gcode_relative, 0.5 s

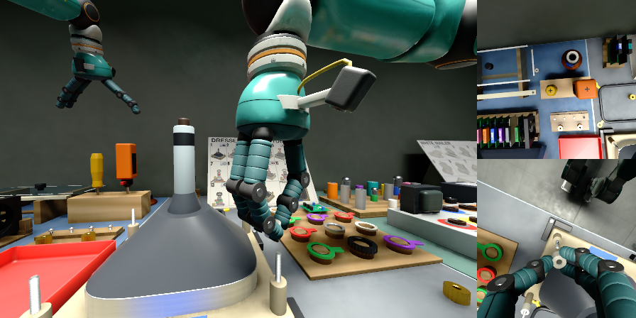R 350 -71 125, 1 0 -100, -48 88 0, 6, tips 0 -11 145, 12 12 146, -12 12 146. L 701 331 315, 33 5 -94, -10 -99 -9, 126, tips 0 102 126, 12 -102 129, -12 -102 129. Base. Head -7 2. Camera 183 -11 197, 99 -12 -4, -12 -99 0

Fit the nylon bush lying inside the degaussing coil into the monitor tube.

T1 G91 G1 X-4.4 Y-2.6 Z-44.3 A0.0 B0.0 C0.0 S0.0
T1 M100 (thumb) 0.0 -3.8 2.0
T1 M100 (index) 0.0 1.8 0.9
T1 M100 (middle) 0.0 1.6 0.2
